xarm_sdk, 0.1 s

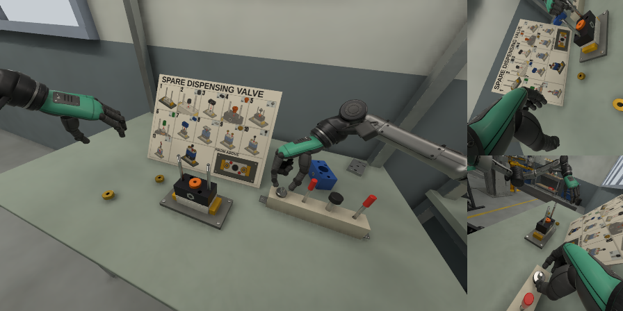R 445 -251 81, -28 18 -94, 44 90 4, 13, tips 15 27 124, 15 67 125, 6 43 74, -10 40 66, -21 39 59. L 671 208 136, 39 1 -92, -21 97 -8, 70, tips 15 -5 125, 21 -89 126, 4 -89 125, -12 -90 122, -28 -91 109. Base. Head -16 22. Camera 206 -25 376, 77 -25 -59, -26 -96 7
right.set_servo_cartesian([445.0, -250.7, 81.5, 177.4, -19.1, 155.0])
right.set_gripper_position(118)
right.move_thumb(15.2, 26.9, 124.2)
right.move_index(15.1, 67.1, 125.3)
right.move_middle(6.5, 43.3, 74.1)
right.move_ring(-10.2, 40.5, 65.6)
right.move_little(-21.2, 39.3, 59.2)
left.set_servo_cartesian([671.5, 207.8, 136.1, -174.8, 22.4, -165.7])
left.set_gripper_position(616)
left.move_thumb(15.2, -4.6, 124.7)
left.move_index(21.0, -89.1, 125.6)
left.move_middle(4.1, -89.1, 125.3)
left.move_ring(-12.4, -90.0, 121.6)
left.move_little(-27.6, -91.1, 108.6)
base.move(0.0, 0.0, 0.0)
head.move(-15.8, 21.6)

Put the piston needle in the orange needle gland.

right.set_servo_cartesian([445.2, -250.6, 73.9, 177.4, -19.0, 155.0])
right.set_gripper_position(69)
right.move_thumb(15.2, 31.0, 124.3)
right.move_index(15.1, 63.1, 125.3)
right.move_middle(6.4, 43.5, 73.4)
right.move_ring(-10.3, 40.4, 65.4)
right.move_little(-21.5, 39.4, 58.5)
left.set_servo_cartesian([671.5, 207.9, 136.2, -174.8, 22.4, -165.7])
left.set_gripper_position(617)
left.move_thumb(15.3, -4.4, 124.7)
left.move_index(20.9, -89.3, 125.6)
left.move_middle(4.1, -89.3, 125.3)
left.move_ring(-12.5, -90.1, 121.6)
left.move_little(-27.7, -91.8, 108.6)
base.move(0.0, -0.1, 0.0)
